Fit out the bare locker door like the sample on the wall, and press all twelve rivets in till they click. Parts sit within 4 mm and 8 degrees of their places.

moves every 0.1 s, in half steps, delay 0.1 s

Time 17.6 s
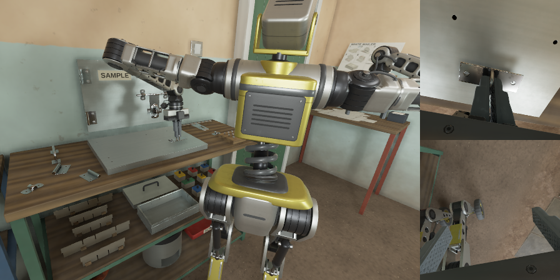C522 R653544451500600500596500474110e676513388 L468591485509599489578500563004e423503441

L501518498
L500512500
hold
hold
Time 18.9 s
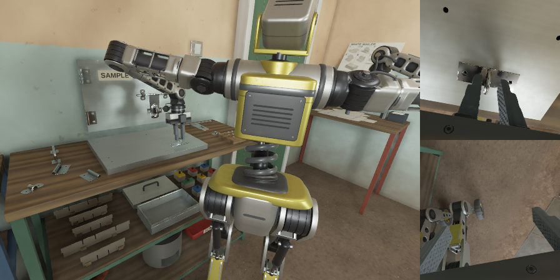C522 R653544451500600500596500474110e676513388 L469593486509599490578500563022e423505443

L517496609510500507540
L519502619511498510540
L518504621512498511533
L517506623512500511500
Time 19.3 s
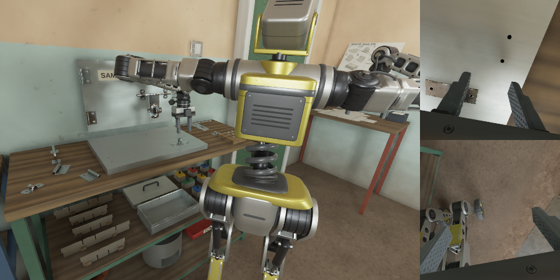C522 R653544451500600500596500474110e676513388 L472591507503600496577500563062e426517456

L519506623512500511500
L519506623513500509500e556548580
L517504623513500509500
L516504624514500512500
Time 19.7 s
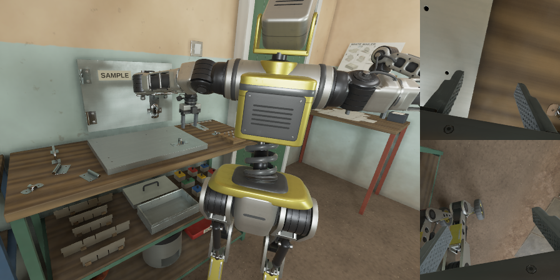C522 R653544451500600500596500474110e676513388 L476592533496600504577500564070e436531473

L518506625514500512500
L518506625512500511500
L516506620512500511500
L516508615513502509500
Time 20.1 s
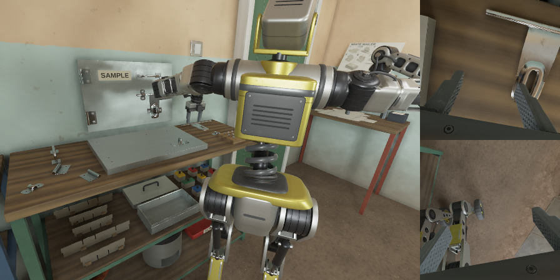C522 R653544451500600500596500474110e676513388 L480593559489599512577501564070e453536488

L512516596512502508500
L507526562508500506500
L500526531506500505500
hold
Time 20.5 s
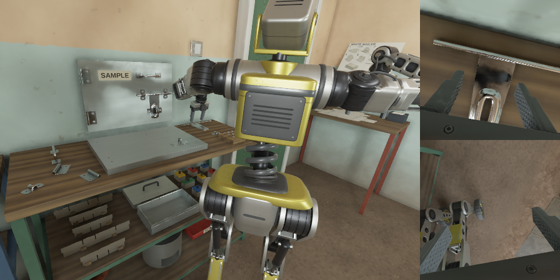C522 R653544452500600500596500474110e676513388 L483597578484597519577501564070e472537499

L498504504
hold
hold
L501518503
